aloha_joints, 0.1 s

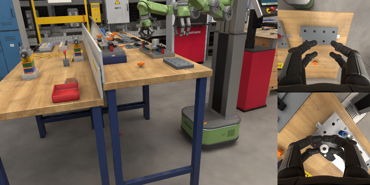R joints -9 17 76 9 114 147 -10, 557 -145 987, -16 -12 -98, -74 68 4, 0, tips 18 -9 130, 18 4 130, -18 20 130, -18 -17 130. L joints 26 16 80 23 75 -165 -40, 529 414 1070, -1 0 -100, 0 100 0, 36, tips 18 26 147, 18 -26 147, -18 -26 147, -18 26 147. Torso joints 734. Base. Camera 1121 1596 1225, -24 -90 -37, -96 27 -4
[0.449, 0.278, 1.393, 0.393, 1.314, -2.883, -0.701, 0.28, 0.018, 0.026, 0.147, 0.018, -0.026, 0.147, -0.018, -0.026, 0.147, -0.018, 0.026, 0.147, -0.159, 0.296, 1.332, 0.161, 1.998, 2.572, -0.175, 0.00, 0.018, -0.009, 0.130, 0.018, 0.004, 0.130, -0.018, 0.020, 0.130, -0.018, -0.017, 0.130, 0.734, 0.000, 0.000, 0.000]

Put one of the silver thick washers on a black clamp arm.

[0.449, 0.277, 1.393, 0.394, 1.314, -2.883, -0.701, 0.29, 0.018, 0.026, 0.147, 0.018, -0.027, 0.147, -0.018, -0.026, 0.147, -0.018, 0.026, 0.147, -0.174, 0.323, 1.321, 0.138, 2.008, 2.530, -0.272, 0.00, 0.018, -0.008, 0.129, 0.018, 0.002, 0.129, -0.018, 0.018, 0.130, -0.018, -0.014, 0.129, 0.734, 0.000, 0.000, 0.000]
